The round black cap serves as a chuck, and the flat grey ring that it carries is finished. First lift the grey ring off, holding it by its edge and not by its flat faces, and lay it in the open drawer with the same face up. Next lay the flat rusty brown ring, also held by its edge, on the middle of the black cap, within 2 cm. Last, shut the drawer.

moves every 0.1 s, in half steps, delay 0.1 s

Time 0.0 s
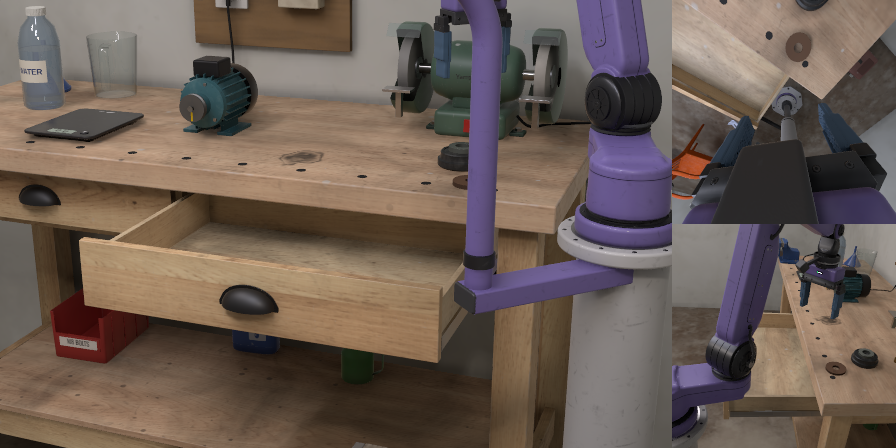C520 R555593676500600500591500541094e586517619

hold
R502506511
R502514527500502500500
R503524550500506500500
R505534572500508500500
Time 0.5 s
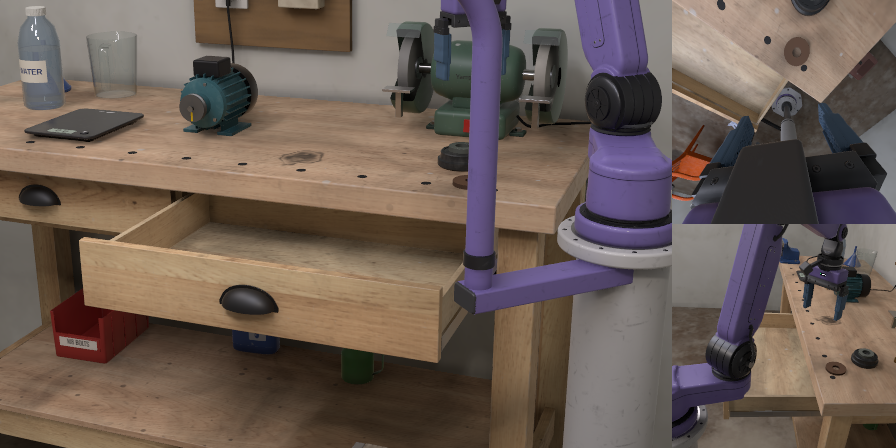C520 R555596682500600500592500539094e584520625

R506542586500512500500
R504546591500514500500
R503548592502514499500
R504548591503514501500
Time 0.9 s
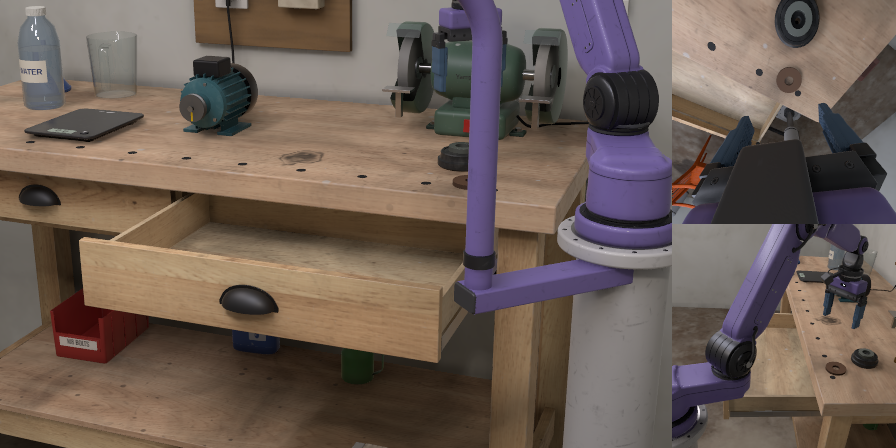C520 R556606702500600499595500530094e579530642

R506552590501514502500
R505558588500512500500
R503562578502510499500
R504564571
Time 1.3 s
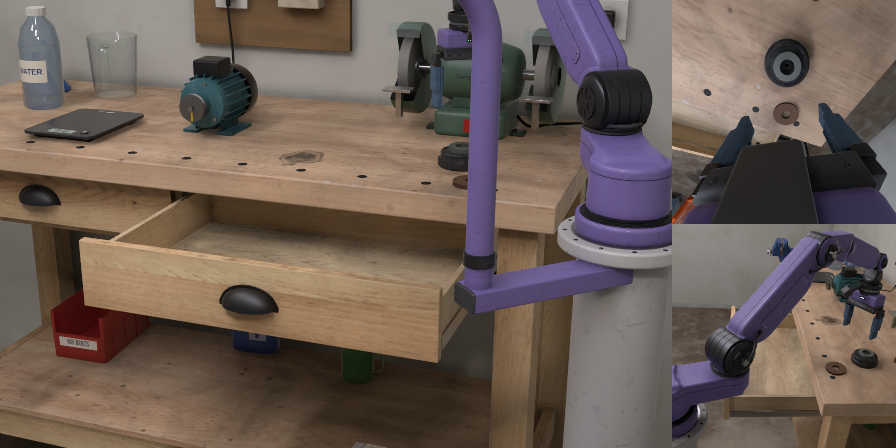C520 R558619721500600499598500521094e576547658

R502556557
R500542538
R499524522
hold
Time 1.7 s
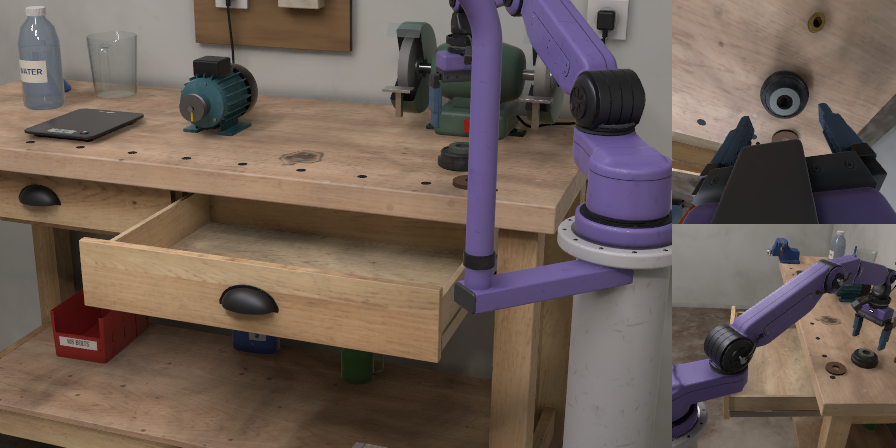C520 R558628730500600499598500521094e574561665

hold
hold
hold
R501516502500500500482
R503532501
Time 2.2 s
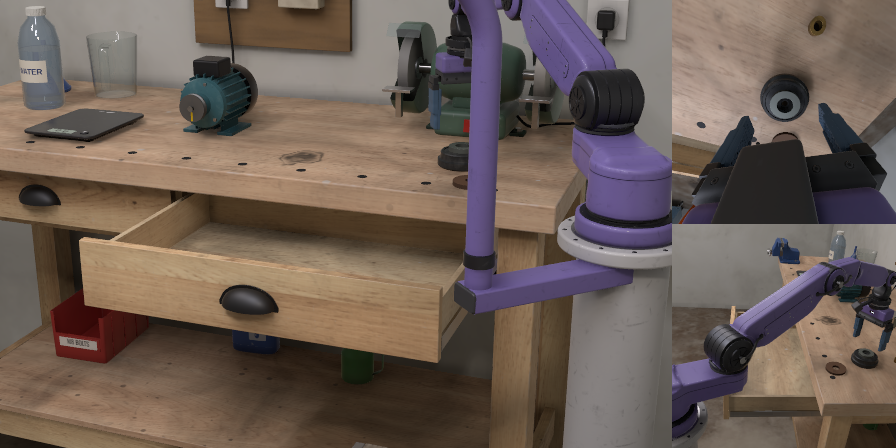C520 R558628730500600500598500521094e574562665

R503540501
R501540502
R500532500
R500524500
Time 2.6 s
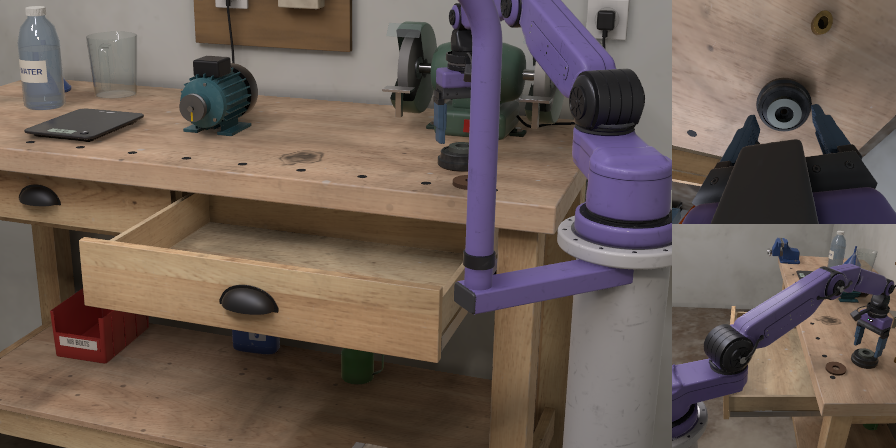C520 R558637730500600500598500521076e574565667

hold
hold
R500500500
R500500500500500500460
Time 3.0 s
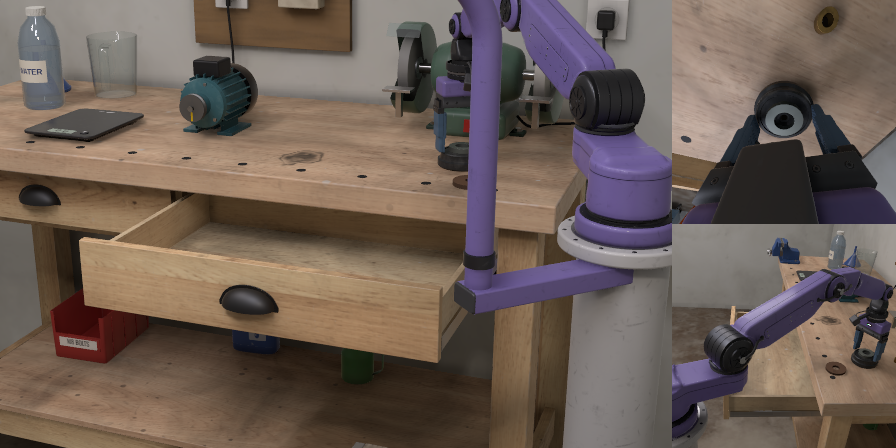C520 R558639730500600500598500521076e574566667

R500500500500500500460
R500500500500500500460
hold
R500500500500500500460
R500500500500500500490
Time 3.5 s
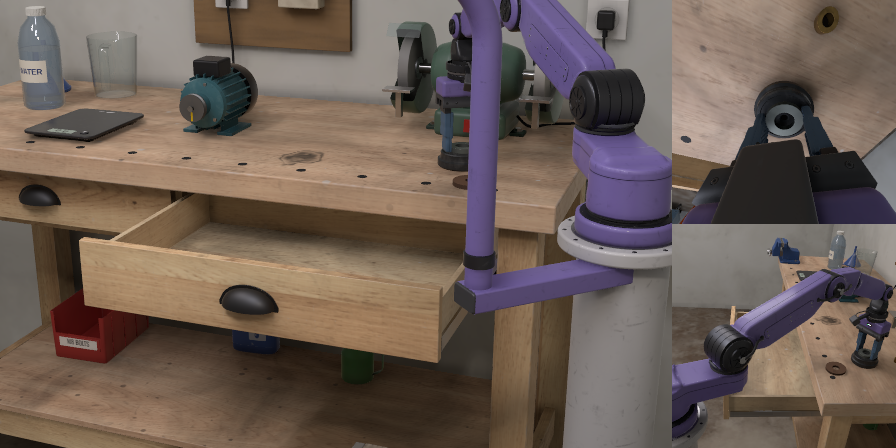C520 R558639730500600500598500521050e574566667

R499490498500500500490
R498472497500500500490
R496460493
R495460489
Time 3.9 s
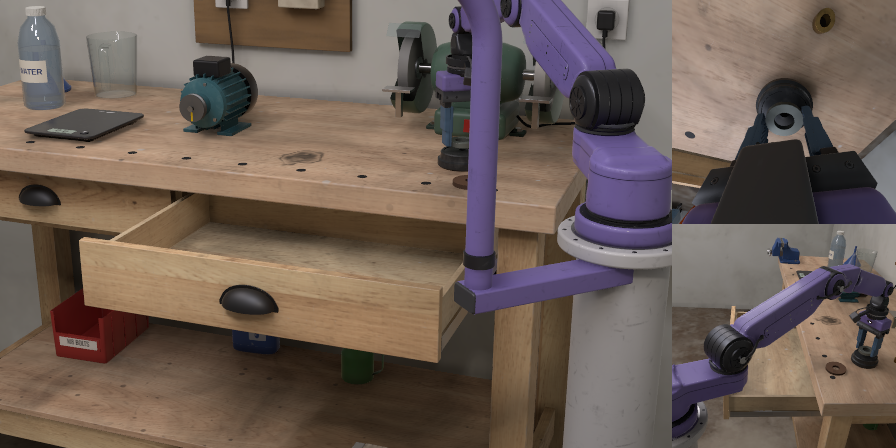C520 R558634729500600500598500521050e574562666

R495470489
hold
R499498498
hold
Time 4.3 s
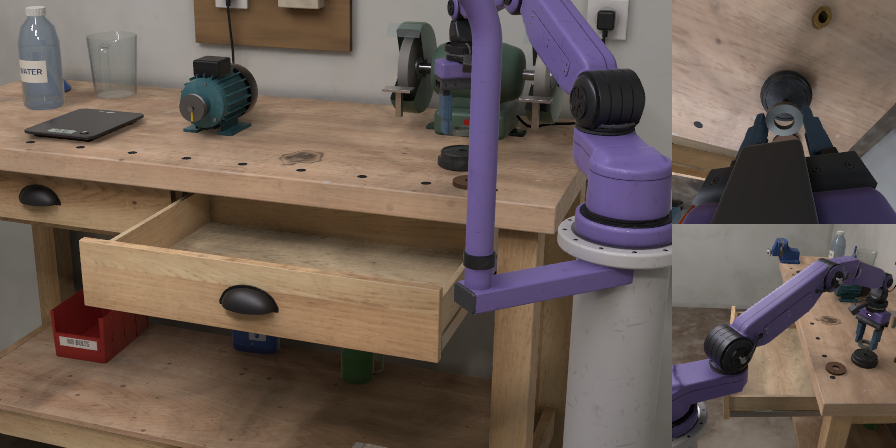C520 R557630728500600500598500521050e574559664

hold
R491500485
R480500463
R468502440
R460502424
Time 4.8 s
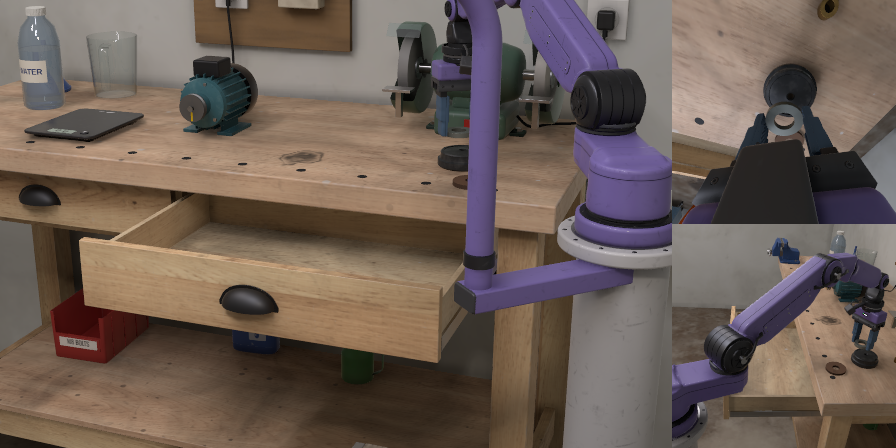C520 R554631722500600500598500521050e573551660

R454502413e487444452
R452502410
R452504407
R450504407498498501500
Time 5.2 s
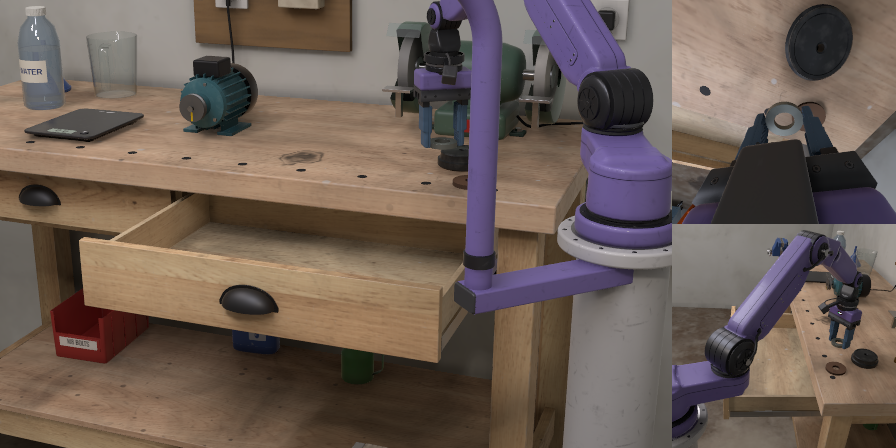C520 R544631703500600500598500521050e569540649

R450504407
R451508408
R453518412
R455532415
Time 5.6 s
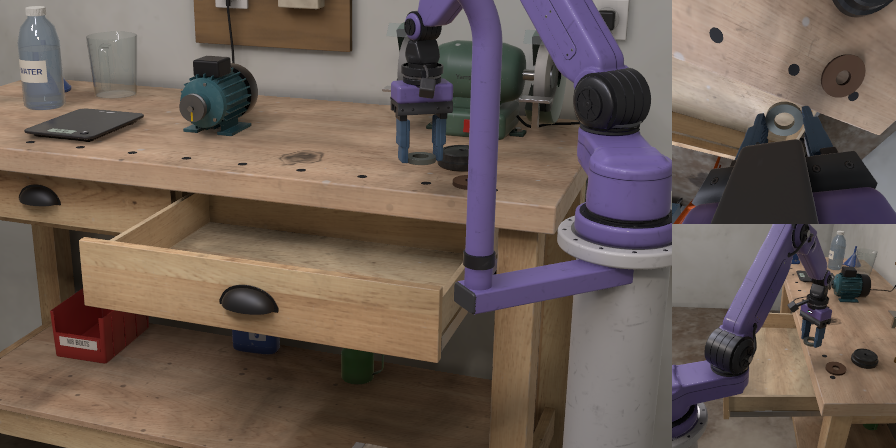C520 R535633685500600500598500521050e565534641

R461552425
R467570438500498500500
R477586455
R485596472
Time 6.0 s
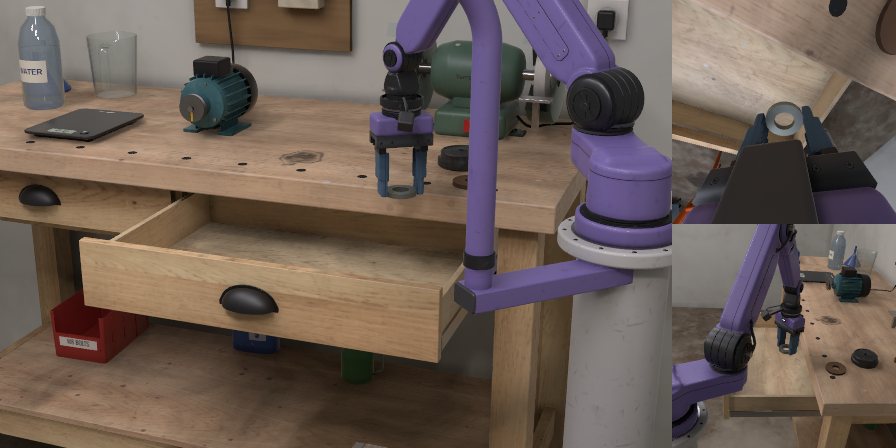C520 R526644669500600500598500522050e556535637

R494600487
R497600495
R499598498
R498594501
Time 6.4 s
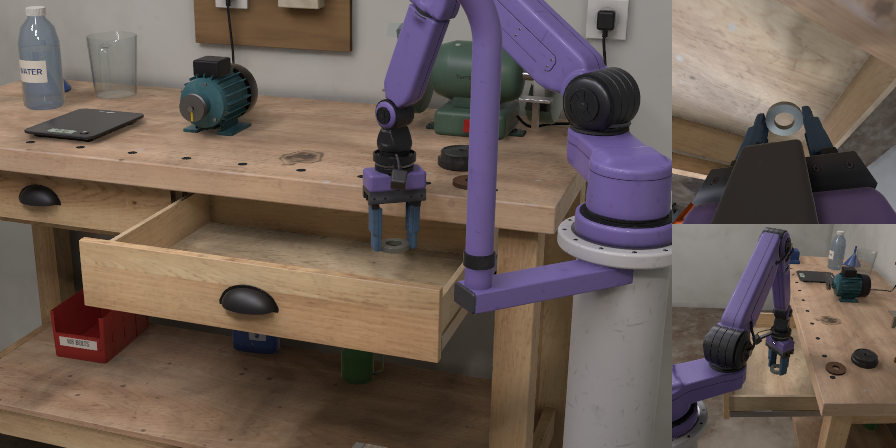C520 R524669665500600500597500522050e544553645

R501576502e485566518
R500556500
R500536500
R500522500500500500516
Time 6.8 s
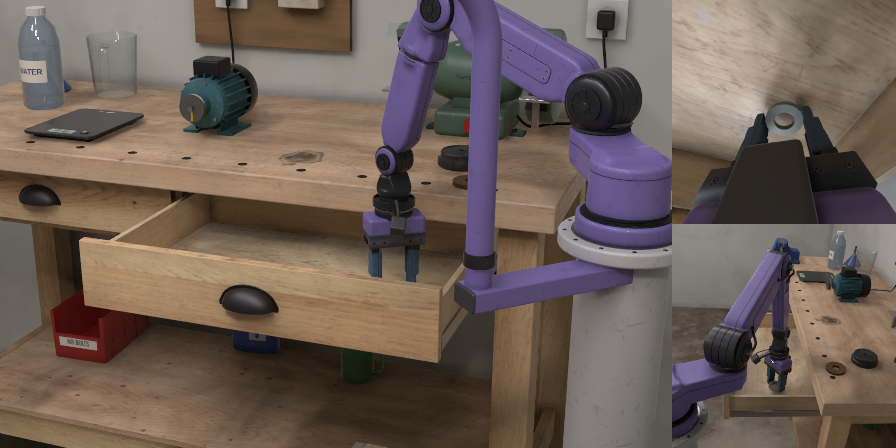C520 R524683665500600500598500522050e541563648

hold
hold
hold
R500500500
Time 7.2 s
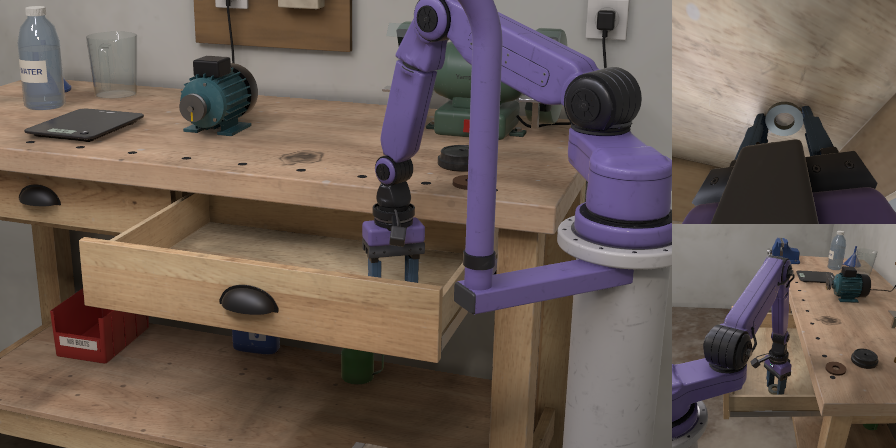C520 R524686665500600500598500522066e540566648

hold
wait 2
R500482500500500500528
R500460500
R500436500
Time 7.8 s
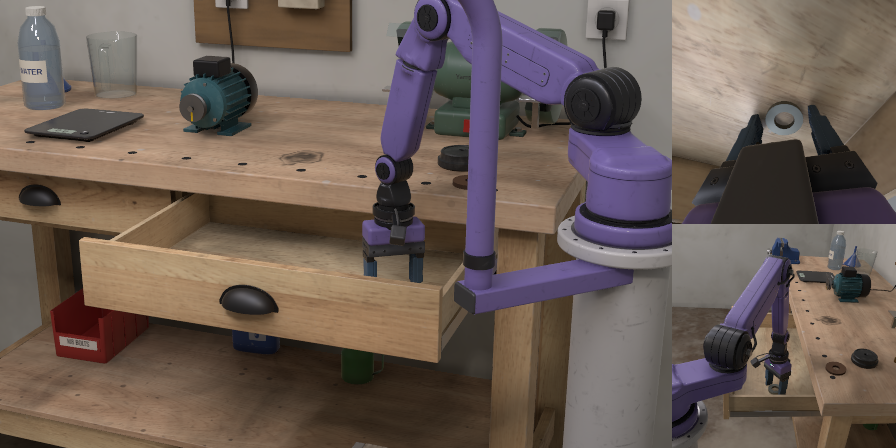C520 R524683665500600500597500522066e541562647

R500418500
R500408500
R500402500
R503400501
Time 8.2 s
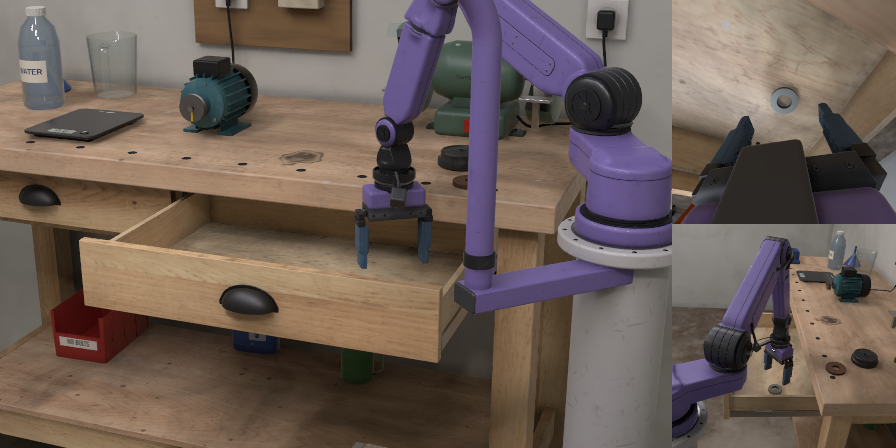C520 R524665665500600500597500522094e547546642

R505402504
R516404514
R525408525
R541424540500498500500
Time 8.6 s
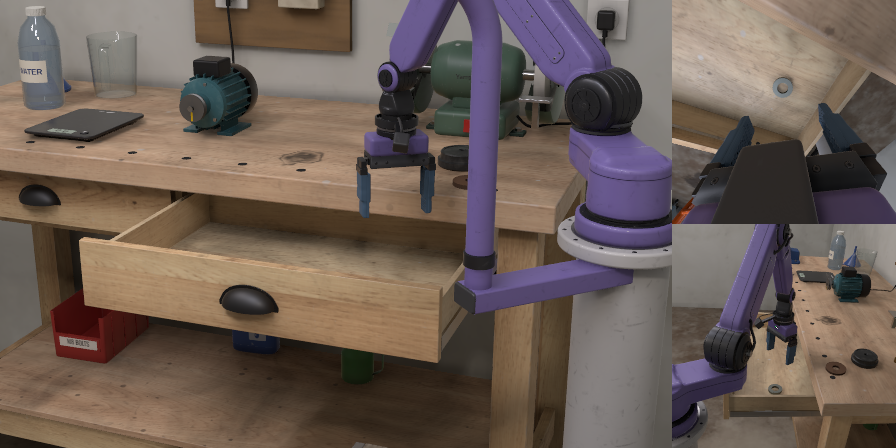C520 R526643667500600500597500522094e557533635

R554442554
R565464563
R572484568
R574500570
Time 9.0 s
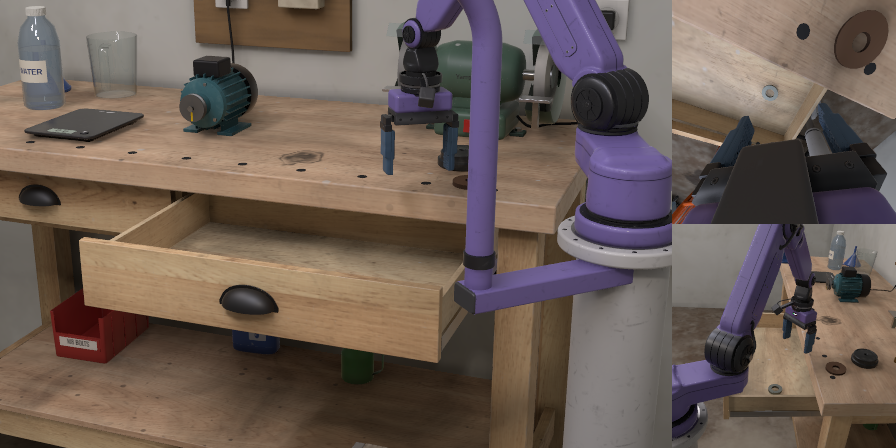C520 R538632679500600500597500523094e568531638

R571508569
R569510566
R563510560500498500500
R546508544
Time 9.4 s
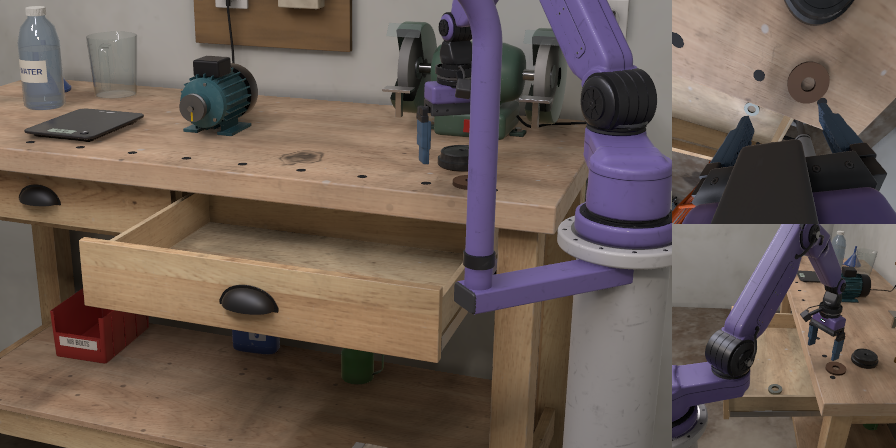C520 R554634694500600500597500524094e576535647

R532504529
R514502515
hold
R500500500
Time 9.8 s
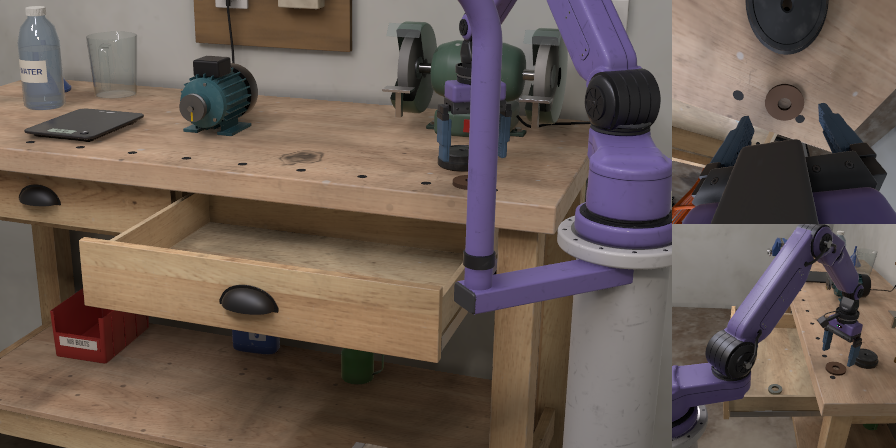C520 R559635699499600500597501524094e578537649

hold
R500502500500500500494
R500516500
R500532500
R500542500
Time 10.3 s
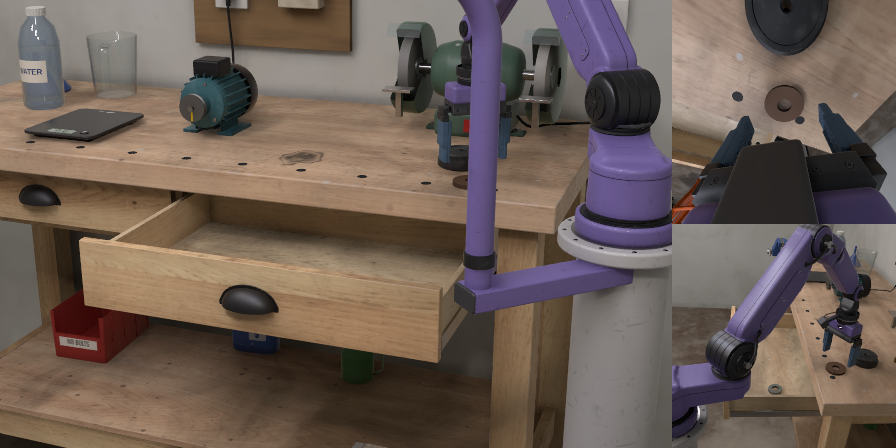C520 R560637699500600500597500524094e578539650

R500542500
R500534500e500522512
R500524500
R501512502
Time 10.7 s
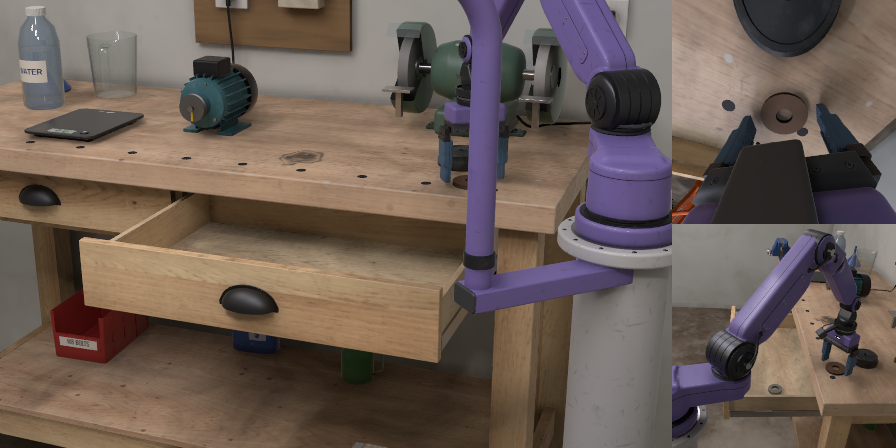C520 R560645699500600500597500524088e577543653

hold
hold
R499500498500500500460
R499500498500500500460
R500500500500500500460
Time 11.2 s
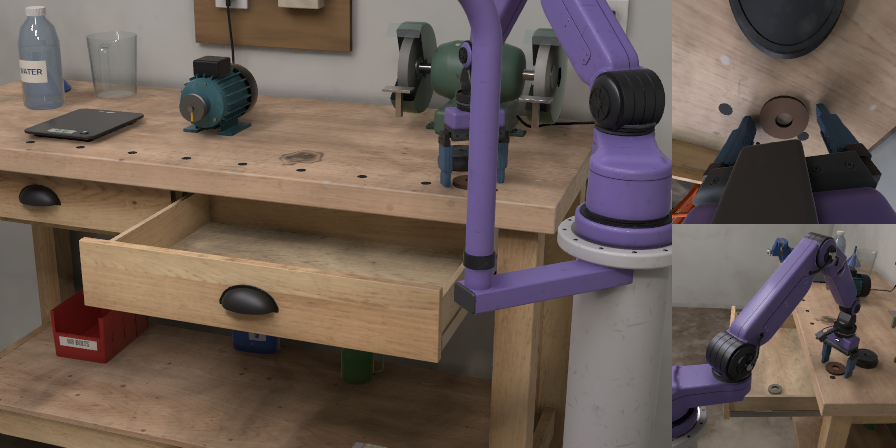C520 R560646699500600500597500524088e577543653

R500500500500500500460
R500500500500500500490
R500500500500500500490
R500498500500500500490
R500486500
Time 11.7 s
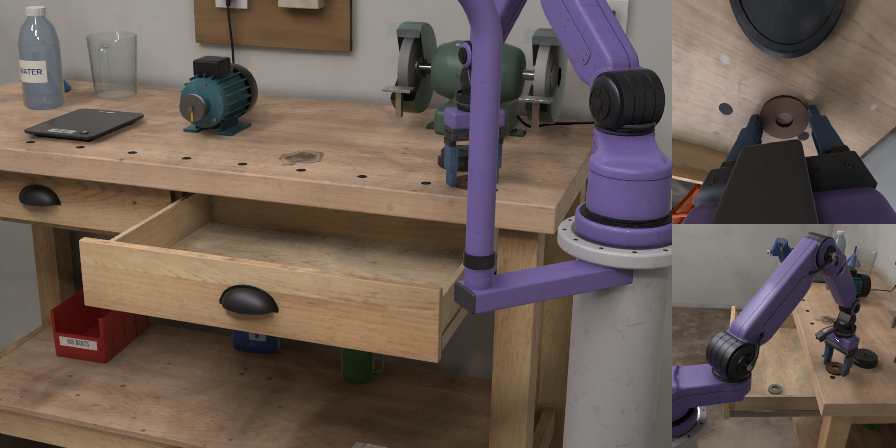C520 R560646699500600500597500524067e577543653

R499470503
R499456506
R501448509
R500454512
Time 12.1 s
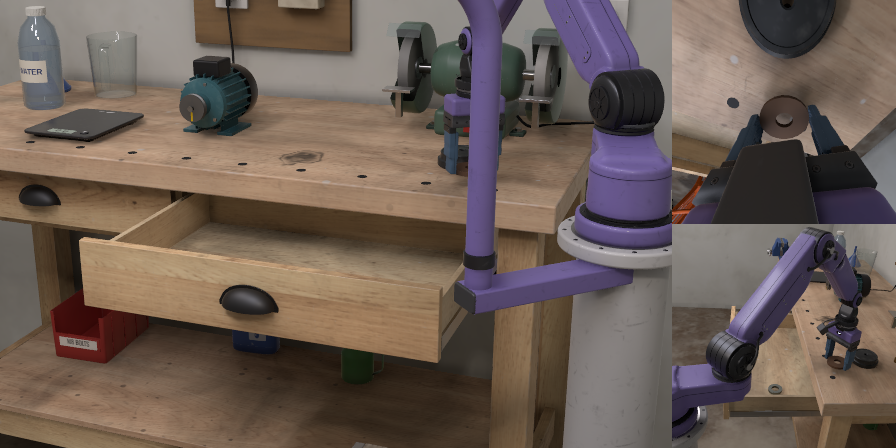C520 R560638700500600500597500524067e578539650

R500466512
R500484507
hold
hold
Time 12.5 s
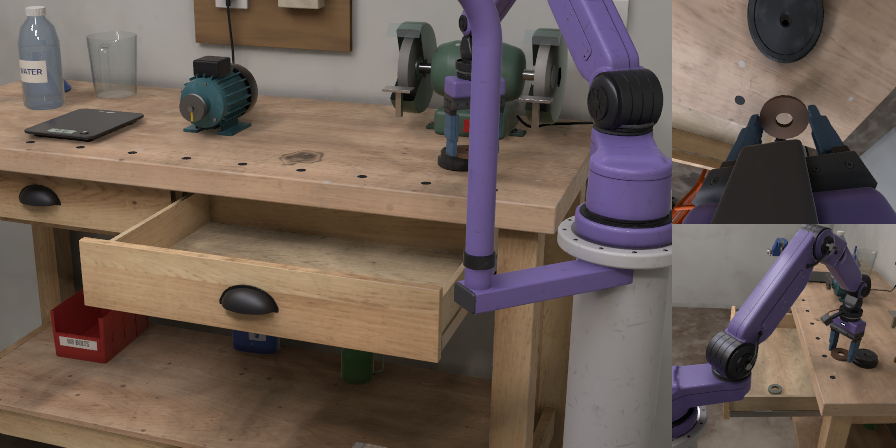C520 R560633702500600500597500524067e579538650

hold
R499498517
R500496538
R497496560
R497498579
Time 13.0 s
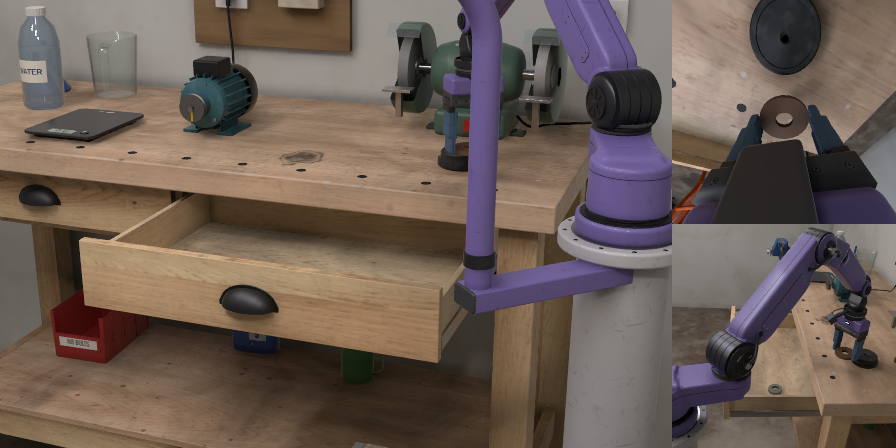C520 R559633710500600500597501524067e578543654

R497500586
R497504586
R496516566
R499528540
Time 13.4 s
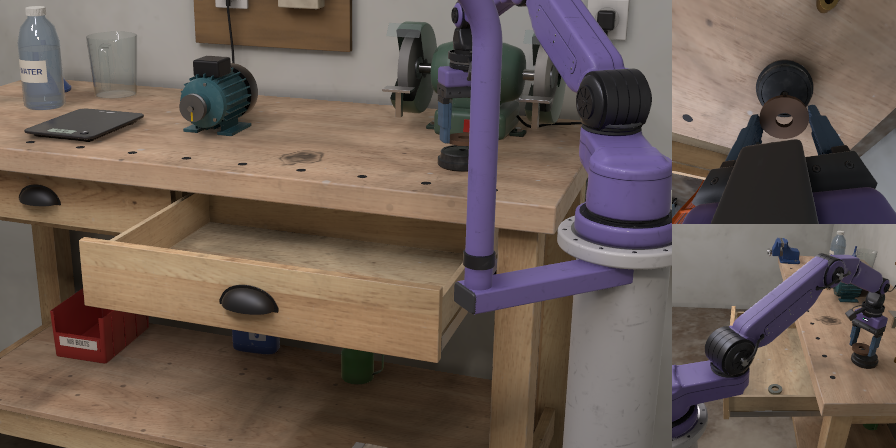C520 R558635727500600499597501524067e576560664

R499528522
R499520510502500499515
R500510504
hold
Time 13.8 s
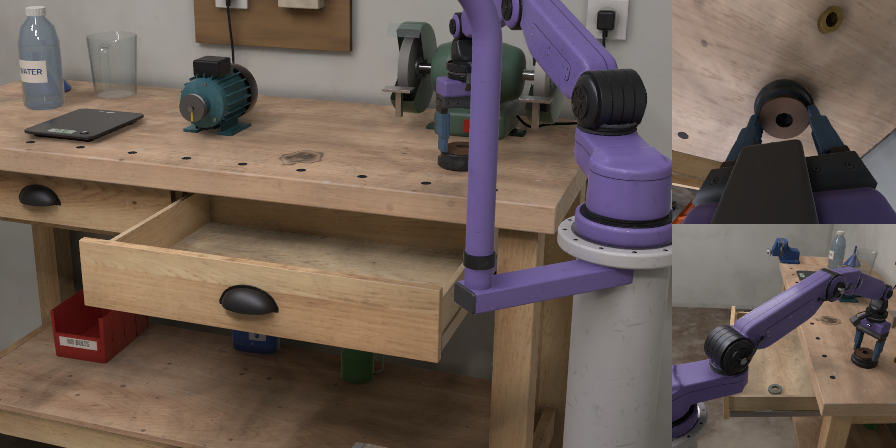C520 R558639730500600500597500524067e575565667

R500502500
hold
hold
hold
hold
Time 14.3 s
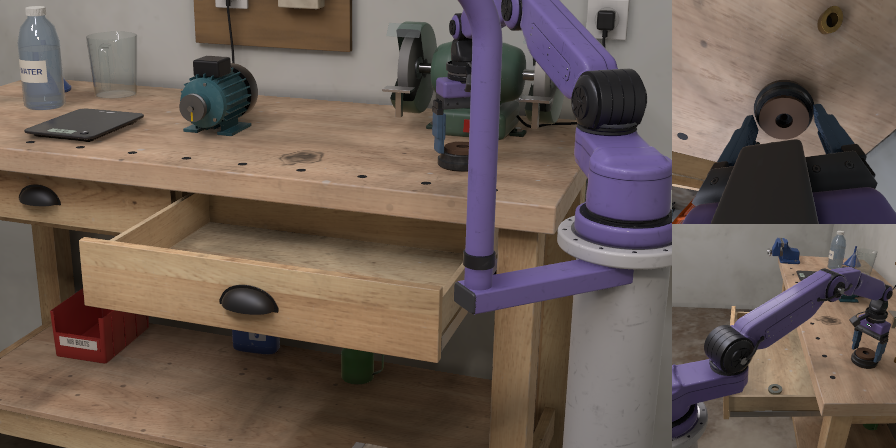C520 R558639730500600500597500524082e575565667

R500480500
R495460496
R479450478
R459454457
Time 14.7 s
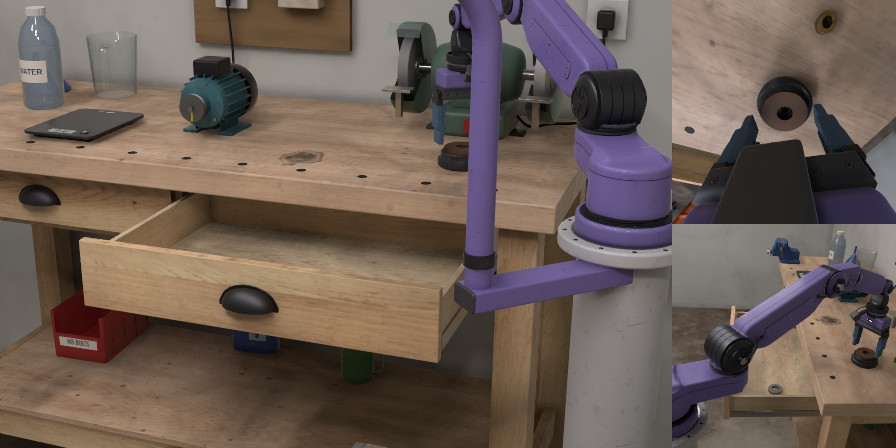C520 R556632728500600500597500524082e574560664

R444476440502496496500
R435500429504490495460
R432512424506484494460
R433514426508482490460
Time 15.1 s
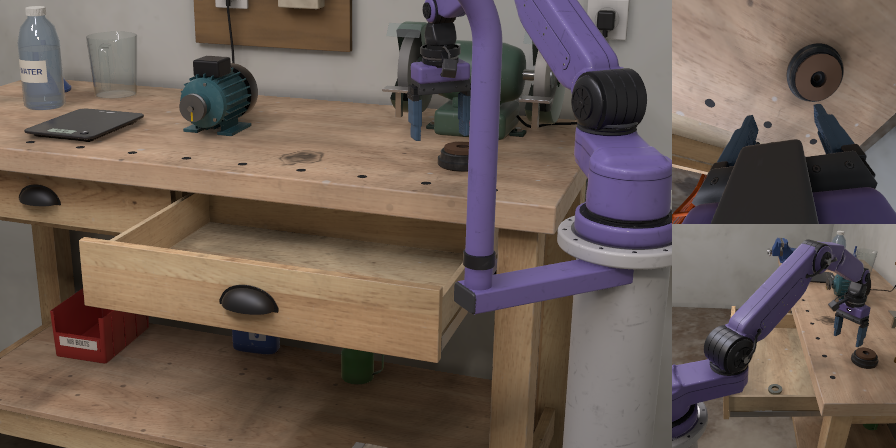C520 R543630713503600504595496531082e567547654

R431512425509480488500
R431512425507478489460
R432514427508478490460
R431514425510478489460
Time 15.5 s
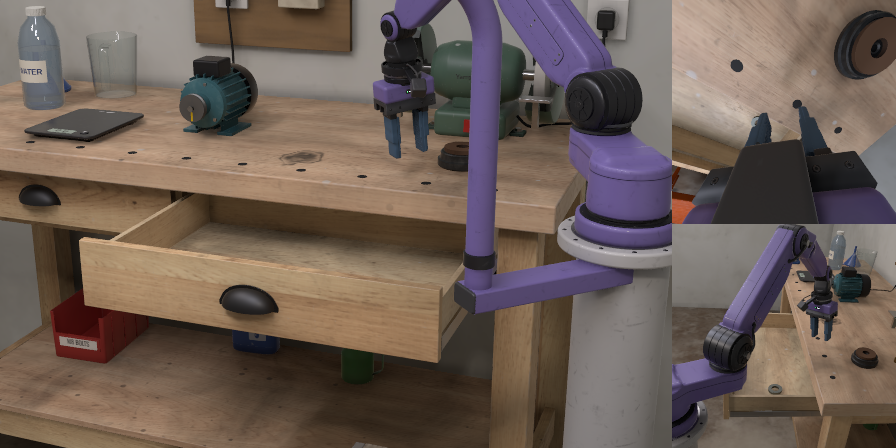C520 R528633696510599512588485545024e556541644

R432512424510478489500
R433512426510478489500
R432514427510480489500
R431514425510480489500
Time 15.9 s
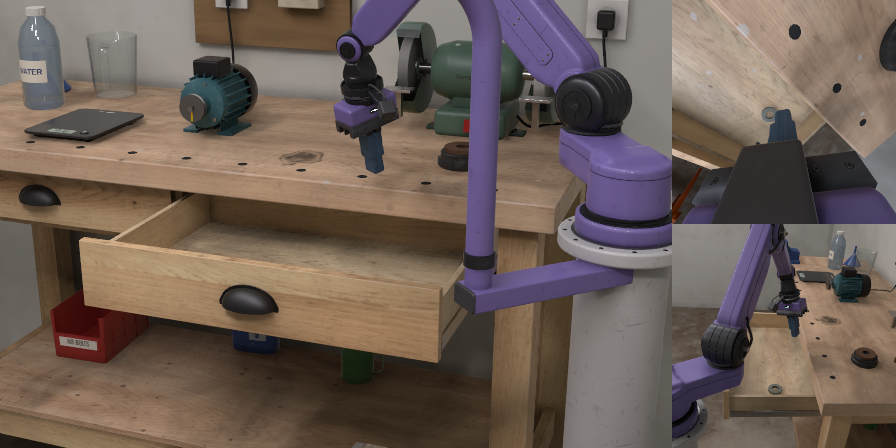C520 R513636680516596522578474557000e544539634

R432514424509478488500
R432514424509478488500
R431512425508478490500
R432512427508478490500
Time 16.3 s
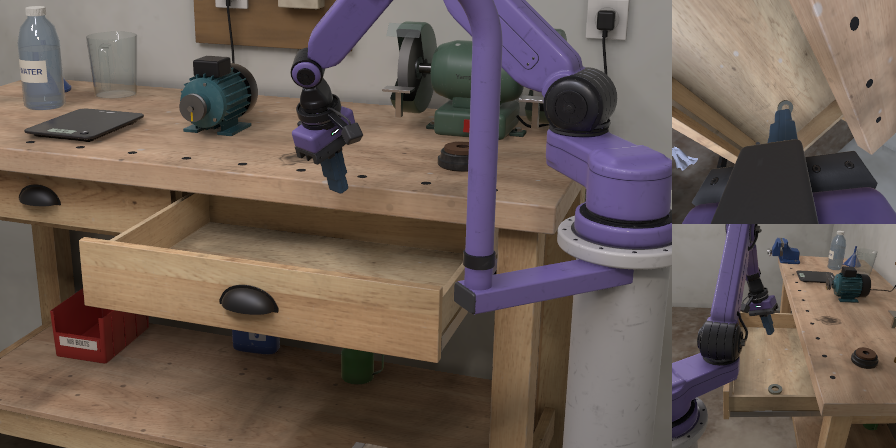C520 R498639663520593532565464567000e531540623

R432514427510478489500
R431514425510478489500
R432514424510478489500
R433514426510478489500
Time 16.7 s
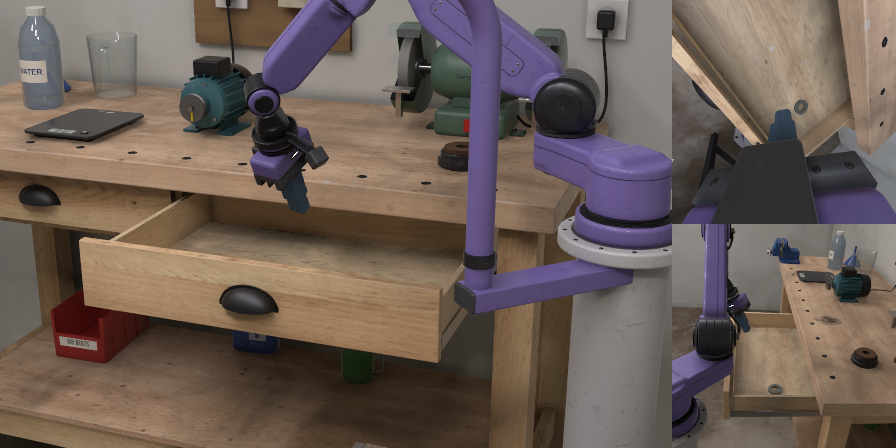C520 R483642646521588542549453574000e518545610

R431516425510478489500
R433520429508480490500
R437534433506482491500
R443552441506486491500
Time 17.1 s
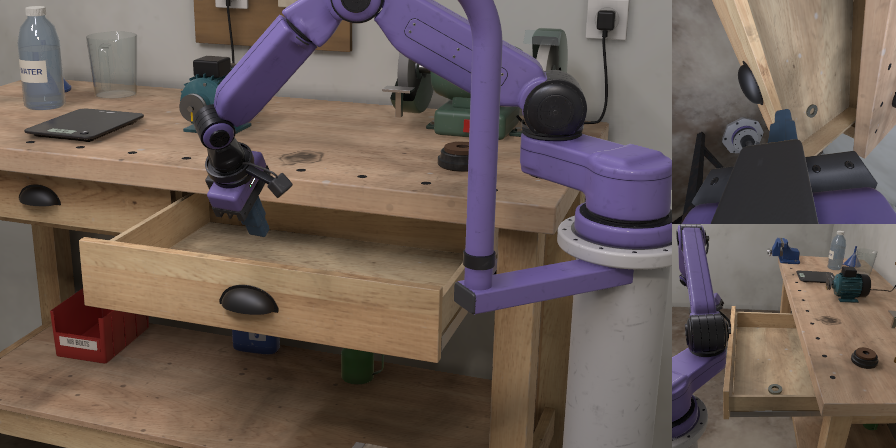C520 R468647631521584551533445577000e506554597

R456574455504492495500
R471588471502496499500
R485592491
R496588500
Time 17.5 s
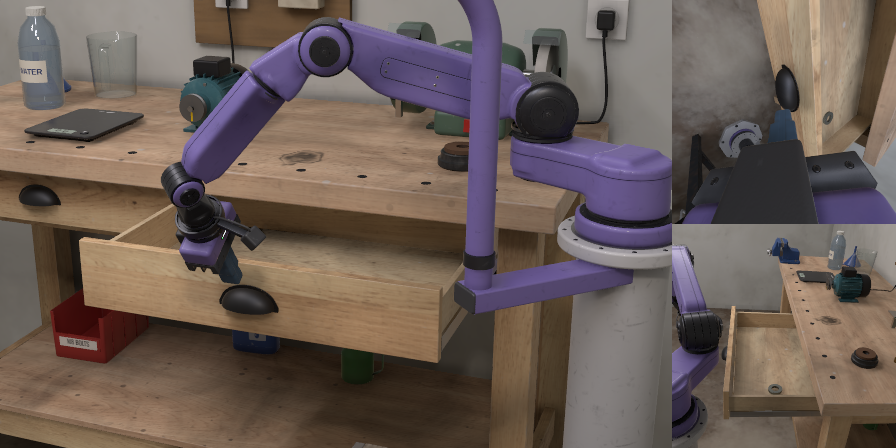C520 R461665624521582554529442576000e497571591

R500568504
R499544503
R499522503
hold
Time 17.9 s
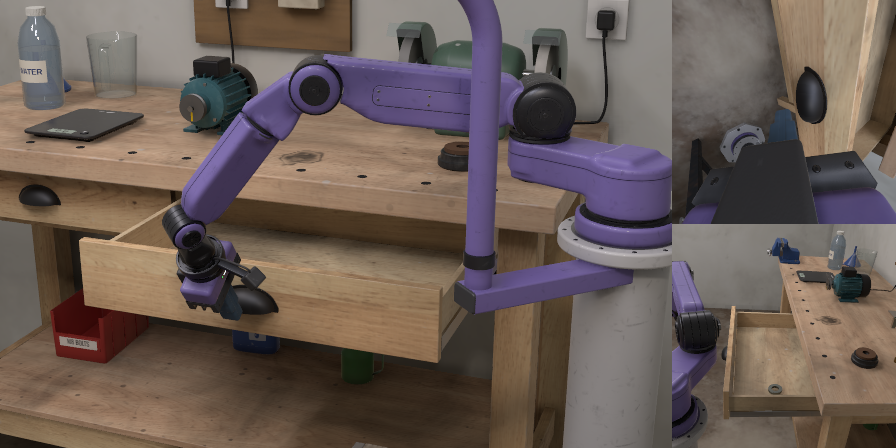C520 R461676624521582554529443577000e495580592

hold
R502500499
R501500502
R506500513
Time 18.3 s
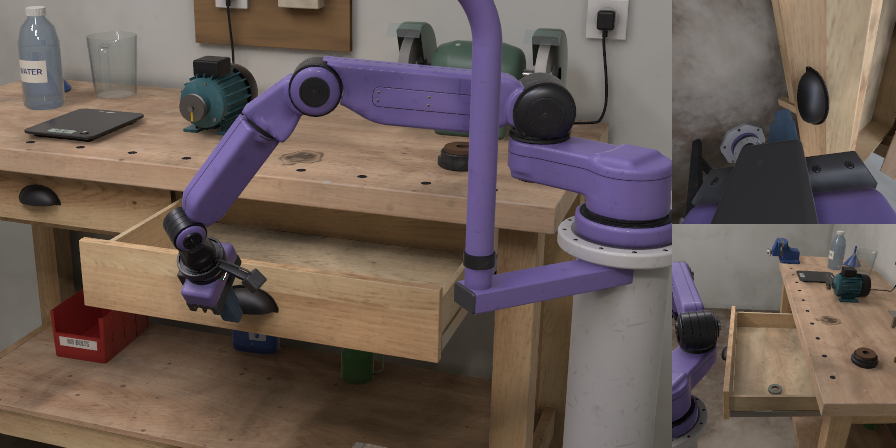C520 R461676624520582554529443577000e495580592

R509500525
R513500532
R514500538
R521500553504500500500
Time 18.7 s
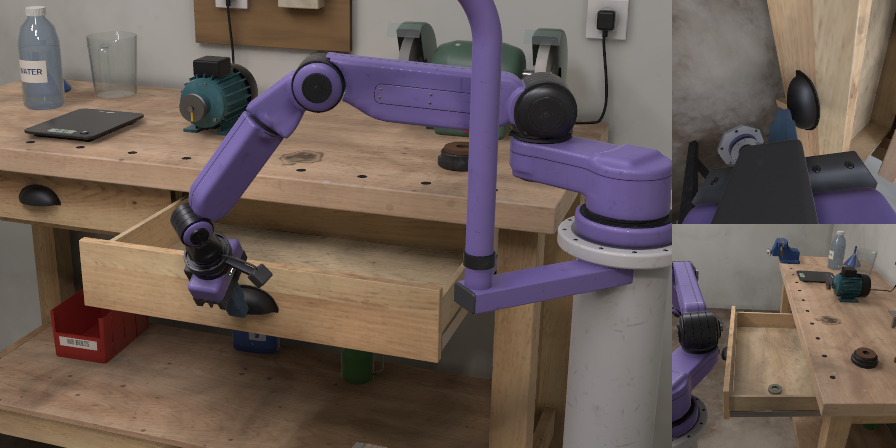C520 R463676630520582554529443577000e496579595

R527500570508500498500
R533500588513500494500
R535500591517500494500
R534498594521500492500
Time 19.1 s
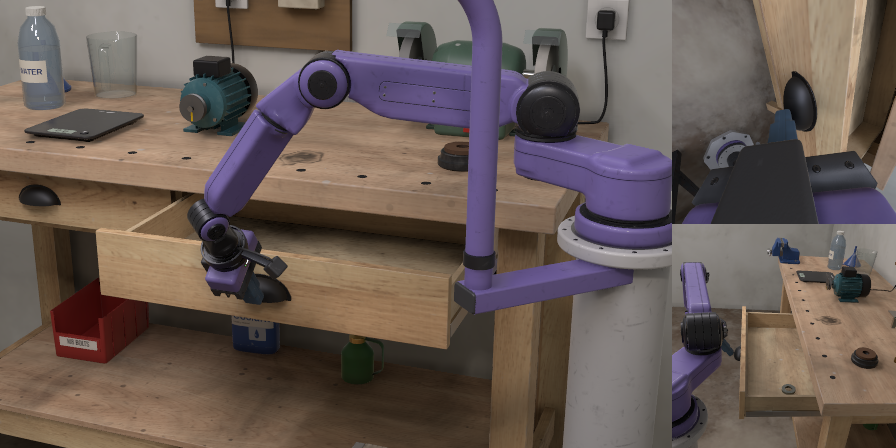C520 R470677647522576560527436572000e499581604

R534498594521500492500
R533498592521500492500
R533498592521500492500
R532496591521500492500
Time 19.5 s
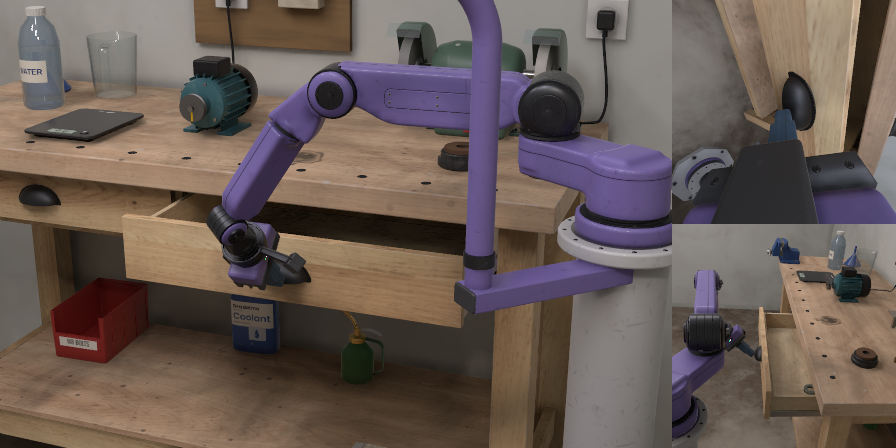C520 R477677666527565571522424561000e502587613

R532496591519500493500
R532498591519500493500
R534498589519500493500
R534498589516500495500
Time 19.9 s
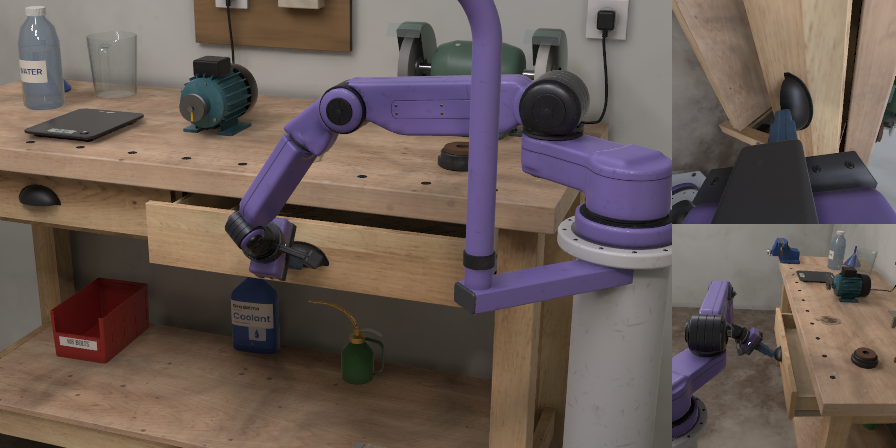C520 R483677683530554579519416550000e506593620

R532498586511500495500
R530498580508500498500
R525498567
R520500551
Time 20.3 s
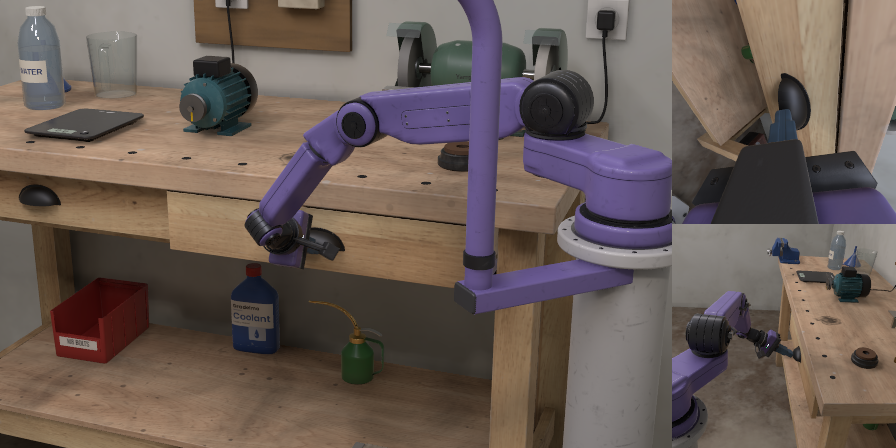C520 R490676703531547583517412544000e513601631

R514500538
R511500529
R509500523
R505502511
